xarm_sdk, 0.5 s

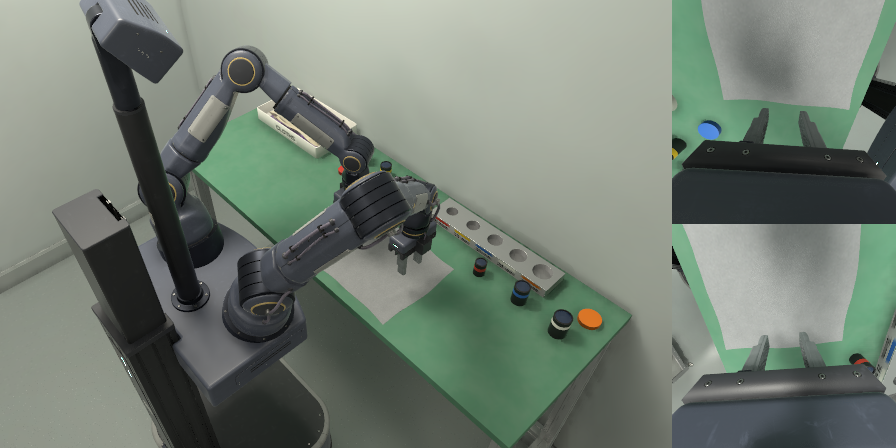R 412 -282 927, 0 0 -100, 100 -1 0, 43. L 413 -90 925, 0 1 -100, -100 1 0, 43. Base. Camera -307 -860 2002, 45 53 -72, 75 -66 -2
right.set_servo_cartesian([411.8, -282.5, 926.5, 179.9, -0.3, 89.6])
right.set_gripper_position(336)
left.set_servo_cartesian([413.3, -90.3, 925.4, 179.8, 0.5, -90.6])
left.set_gripper_position(333)
base.move(0.0, 0.0, 0.0)

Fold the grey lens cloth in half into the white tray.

right.set_servo_cartesian([404.5, -305.2, 877.5, 179.9, -0.1, 89.6])
left.set_servo_cartesian([407.2, -112.6, 877.3, 179.9, 0.2, -90.6])
base.move(0.0, -0.2, 0.0)
